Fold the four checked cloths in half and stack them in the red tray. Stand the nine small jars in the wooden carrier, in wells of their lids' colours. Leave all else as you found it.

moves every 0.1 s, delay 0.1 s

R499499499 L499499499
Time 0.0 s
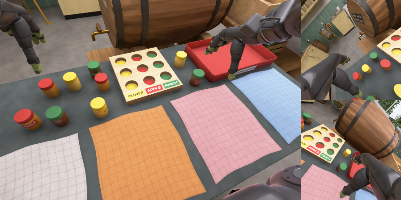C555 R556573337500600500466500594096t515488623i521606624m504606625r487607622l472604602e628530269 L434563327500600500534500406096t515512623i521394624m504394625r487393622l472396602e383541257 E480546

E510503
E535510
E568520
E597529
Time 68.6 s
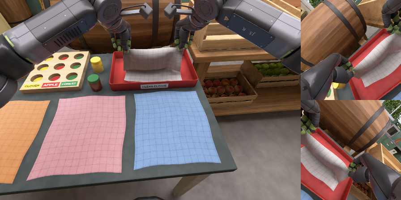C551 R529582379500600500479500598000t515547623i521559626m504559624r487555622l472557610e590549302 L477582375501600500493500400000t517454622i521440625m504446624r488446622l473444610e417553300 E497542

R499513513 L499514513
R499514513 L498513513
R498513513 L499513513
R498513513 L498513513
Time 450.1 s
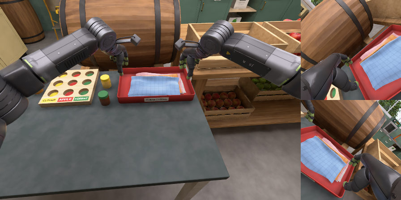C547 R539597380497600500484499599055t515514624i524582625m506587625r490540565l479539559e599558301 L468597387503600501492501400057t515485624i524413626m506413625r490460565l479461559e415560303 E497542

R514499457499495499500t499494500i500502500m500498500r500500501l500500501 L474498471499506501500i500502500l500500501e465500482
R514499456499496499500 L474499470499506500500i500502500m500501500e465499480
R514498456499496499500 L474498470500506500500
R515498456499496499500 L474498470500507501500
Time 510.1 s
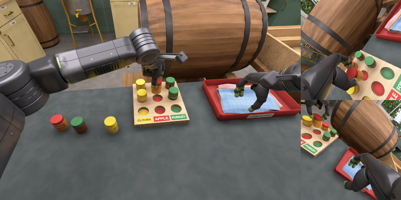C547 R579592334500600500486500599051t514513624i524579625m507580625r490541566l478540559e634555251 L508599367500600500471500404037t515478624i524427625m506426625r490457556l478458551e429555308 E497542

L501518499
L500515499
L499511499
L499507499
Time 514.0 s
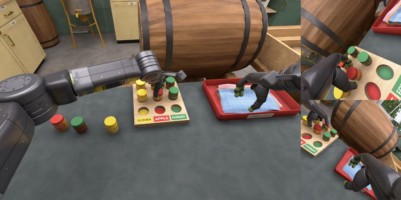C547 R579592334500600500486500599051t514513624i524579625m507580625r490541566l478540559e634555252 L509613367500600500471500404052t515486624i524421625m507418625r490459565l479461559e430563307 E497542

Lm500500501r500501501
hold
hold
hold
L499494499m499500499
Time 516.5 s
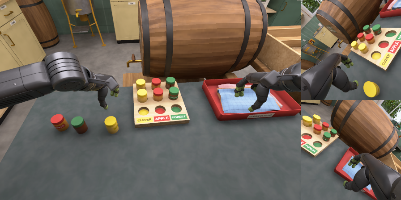C547 R579591334500600500486500599051t514513624i524579625m507580625r490541566l478540559e635555251 L459602342500600500471500404051t515486624i524421625m506420625r490460566l479461559e382558281 E497542

L467499483e475496469
L467499483e477497468
L467499483
L469499485
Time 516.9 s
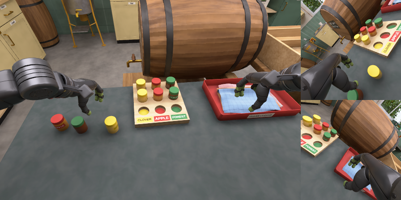C547 R579591334500600500486500599051t514513624i524579625m507580625r490541566l478540559e635555252 L446601336500600500471500404051t515486624i524421625m506420625r490460566l479461559e373556268 E497542

L472500486
L475500488
L479501490
L484503492
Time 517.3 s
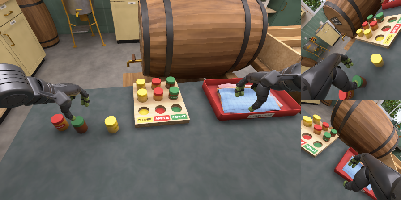C547 R579591334500600500486500599051t514513624i524579625m507580625r490541566l478540559e635555252 L437601332500600500471500404051t515486624i524421625m506420625r490460566l479461559e368556260 E497542

L488506493
L493507496
L497507498
L499504500
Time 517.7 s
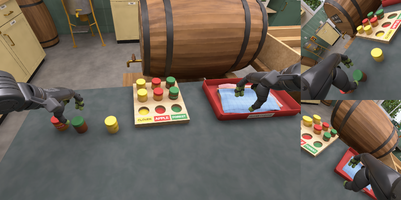C547 R579591334500600500486500599051t514513624i524579625m507580625r490541566l478540559e635555252 L433604329500600500471500404051t515486624i524421625m506420625r490460566l479461559e366557254 E497542

hold
hold
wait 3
L501500501
hold
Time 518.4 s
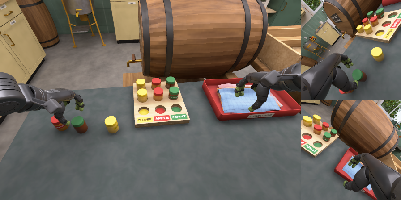C547 R579591334500600500486500599051t514513624i524579625m507580625r490541566l478540559e635555252 L433605329500600500471500404051t515486624i524421625m506420625r490460566l479461559e366557254 E497542

hold
hold
L500502500t500503500i500496500m500497500
L500505500t500504500i500495500m500496500
L500508500
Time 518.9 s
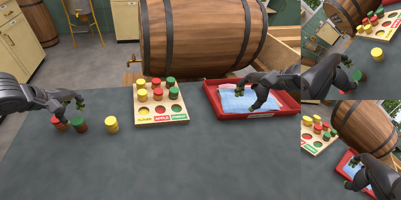C547 R579591334500600500486500599051t514513624i524579625m507580625r490541566l478540559e635555252 L433605330500600500471500404052t515487624i524420625m506419625r490460566l479461559e366557254 E497542

L500509500
L499511500
L500512500
L500512499
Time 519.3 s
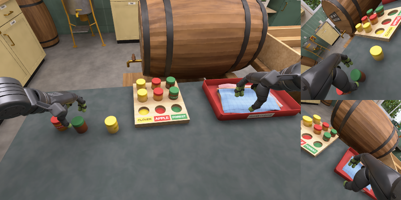C547 R579591334500600500486500599051t514513624i524579625m507580625r490541566l478540559e635555252 L433609330500600500471500404059t515490624i524416625m506416625r490460566l479461559e366559254 E497542

L500510499
L500508500
L499506500
L500504500
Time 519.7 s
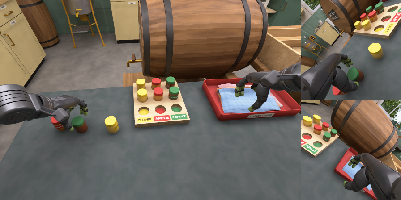C547 R579591334500600500486500599051t514513624i524579625m507580625r490541566l478540559e635555252 L433614330500600500471500404059t515490624i524416625m506416625r490460566l479461559e366560255 E497542

hold
hold
hold
Lt500493500i500506500m500505500
Lt500488500i500512500m500511500
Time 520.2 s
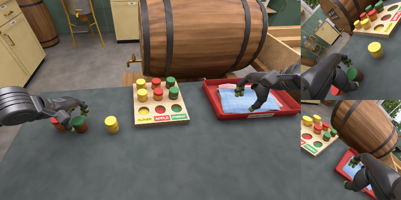C547 R579591334500600500486500599051t514513624i524579625m507580625r490541566l478540559e635555252 L433615330500600500471500404059t515490624i524416625m506416625r490460566l479461559e366561255 E497542

Lt500487500i500512500m500512500
Lt500498500i500503500m500504500
Lt500498500m500499500r500500499
Lt501489498i499502500m500502499r500500497l500499498
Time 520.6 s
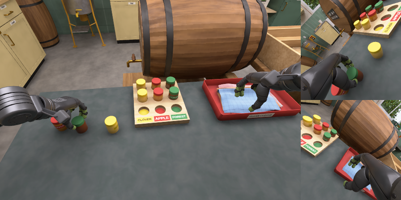C547 R579591334500600500486500599051t514513624i524579625m507580625r490541566l478540559e635555252 L433615330500600500471500404040t515481624i524427625m506426625r490460566l479461559e366560255 E497542

Lt502481496i499507499m500507498l501500497
Lr500500497l501500497
Lt501480496i499512498m500512497r500500497l501500498
Lr500500497l500500498
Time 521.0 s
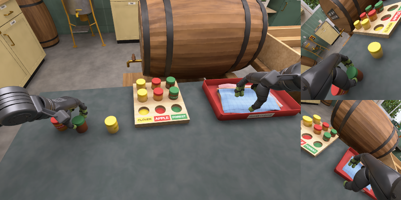C547 R579591334500600500486500599051t514513624i524579625m507580625r490541566l478540559e635555252 L433615330500600500471500404037t516478624i524426625m506425625r490460563l479461557e366560255 E497542

Lr500500497l500500498
Lt501479495i499510498r500500497l500500498
hold
Lm500510497r500499498l500499498
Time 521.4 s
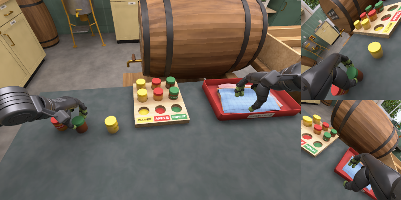C547 R579591334500600500486500599051t514513624i524579625m507580625r490541566l478540559e635555252 L433615330500600500471500404036t515479624i524428625m506427625r490460559l479461554e366560255 E497542

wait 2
L499495500r499499499l500499499
L500489499
L500481499
L500476500r500499499l500499499e500491500
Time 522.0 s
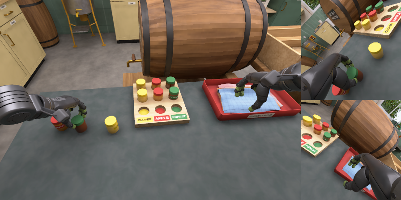C547 R579591334500600500486500599051t514513624i524579625m507580625r490541566l478540559e635555252 L433613330500600500471500404036t515479624i524428625m506427625r490459557l478459552e366560254 E497542

L501469500e500488501
L504466501
L515471503
L525479506
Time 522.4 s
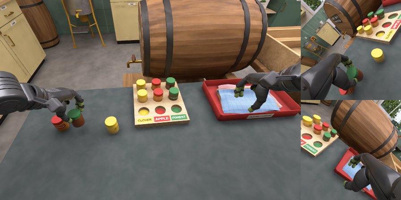C547 R579592334500600500486500599051t514513624i524579625m507580625r490541566l478540559e635555252 L434603330500600500471500404036t515479624i524428625m506427625r490458556l478458551e366557255 E497542

L532489508
L535496508
L536499508e519498534
L536499507e519497532
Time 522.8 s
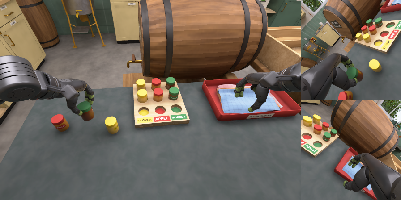C547 R579592334500600500486500599051t514513624i524579625m507580625r490541566l478540559e635555252 L445598333500600500471500404036t515479624i524428625m506427625r490458556l478458551e372556267 E497542

L536499507
L536499508
L536499508
L536499508
